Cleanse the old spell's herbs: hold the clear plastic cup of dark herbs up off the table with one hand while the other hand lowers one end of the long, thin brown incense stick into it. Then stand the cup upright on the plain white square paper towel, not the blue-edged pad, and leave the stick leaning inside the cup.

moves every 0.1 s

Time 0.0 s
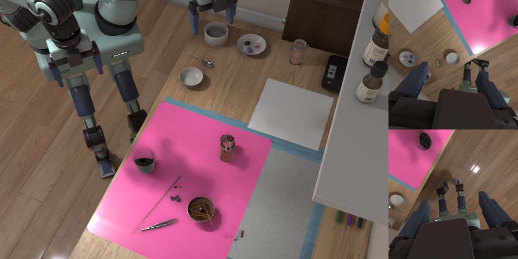C557 R431714436500600500408500461094e371667479 L517706473500600500408500461094e484665538

L500500500500500500460
R501502499 L498503495499501500460
R503505498499499499500 L495509488497503500460
R506511496497497498500 L491518476494507501467
R510517493496496497500 L486527464490510501500
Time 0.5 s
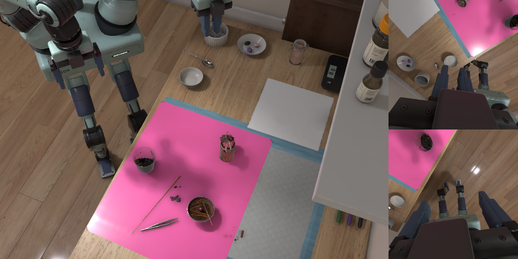C557 R432716435501600498408500460094e371667479 L516710469500600496406498465021e484665537

R514523491495494496500 L482535453488513502500
R517529489494493495500 L479539447486515502500
R519533488492492494500 L478542443485516502500
R521536487492492494500 L477543442484517502500
R522536487491492493500 L477543442483517502500
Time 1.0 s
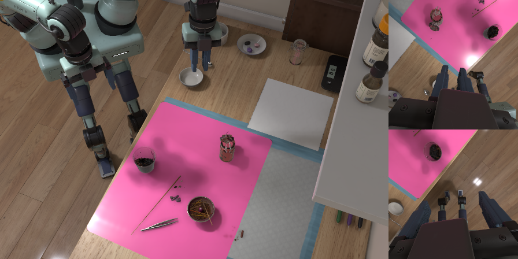C557 R439728431508599490413502451094e371668477 L507725448494597479401491486021e485667532

R523537486491491493500 L477542442483517501500
R522537486491491493500 L477543442483517501500
R522537487491491493500 L476542442483517502500
R522537487492491493500 L476542442483517502500
R522537487491491493500 L476542442483517502500
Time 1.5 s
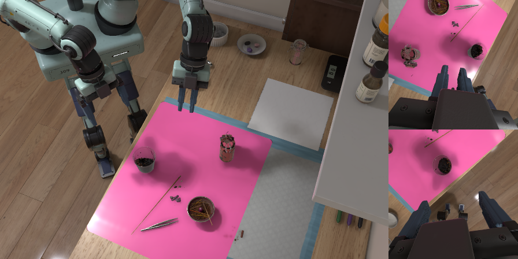C557 R448742425519596480420503440094e372670474 L498742425484590460401488512021e488674521

R521537487491491493500 L477542443483517502500
R521538488491491493500 L476543443483517502500
R520538489491491493500 L477544445483517502500
R520538489492491493500 L477545445483517502500
R518538489492491493500 L478547447483517502500
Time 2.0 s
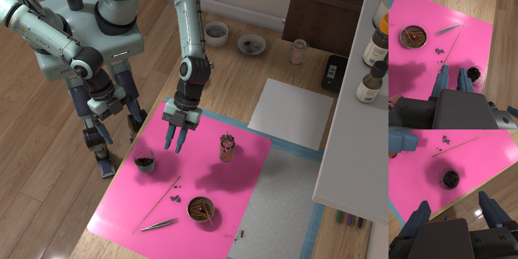C557 R455757420530591472428503431094e376674470 L488759404470579447407490537021e493689508

R517538491492491493500 L479549449483517501500
R514535492492492494500 L480550453484516501500
R512531495493493495500 L482551457484515502500
R509525496495494496500 L485546465486513502500
R506519497496496497500 L490538474489511501500
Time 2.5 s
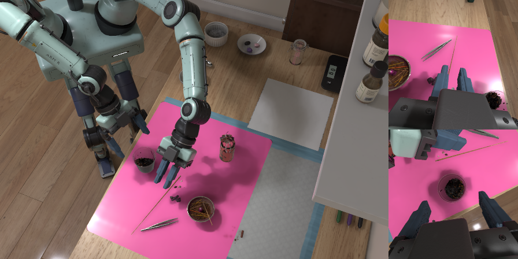C557 R460769417539586467435501424094e381679466 L480776388458568440417497555021e496715494

R504512498497497498500 L494525483492507500500
L497514491
hold
hold
hold
